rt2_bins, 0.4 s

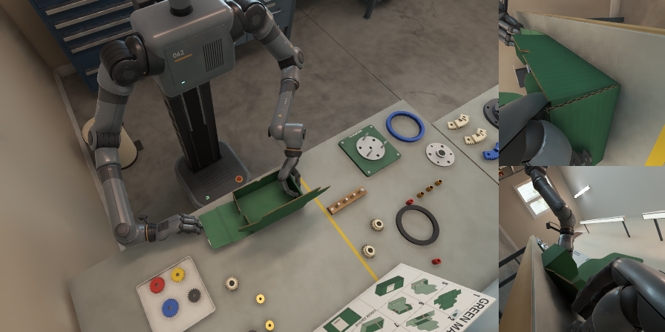R 483 -280 881, 45 59 -67, 5 73 68, 9, tips 16 36 123, 25 61 125, 6 62 125, -14 62 121. L 575 119 902, 82 11 -57, 3 97 24, 5, tips 17 -41 120, 25 -63 124, 6 -60 122, -14 -60 121. Base. Camera 820 -285 1892, -39 28 -88, 56 83 2

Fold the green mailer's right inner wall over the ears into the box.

0 124 128 130 127 128 124 201 129 125 128 128 128 128 128 128 128 128 128 128 128 130 128 120 130 127 254 128 128 128 128 128 128 128 128 128 128 128 128 128 128 128
